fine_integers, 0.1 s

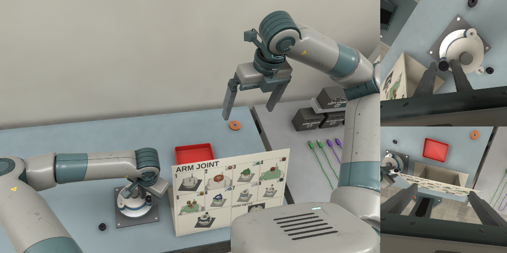R 487 -191 470, 0 0 -100, 0 -100 0, 128. L 446 114 111, 0 0 -100, 73 68 0, 37. Base. Camera 59 170 1079, 54 -24 -80, -29 -95 9
48664,-19081,46983,31415,-4,-31,12800,44558,11381,11133,-12479,-28812,15,3675,0,0,0

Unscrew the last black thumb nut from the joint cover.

48659,-19047,46997,31405,-3,-23,12800,44576,11462,11152,-3155,-31234,24,0,8,-13,-3
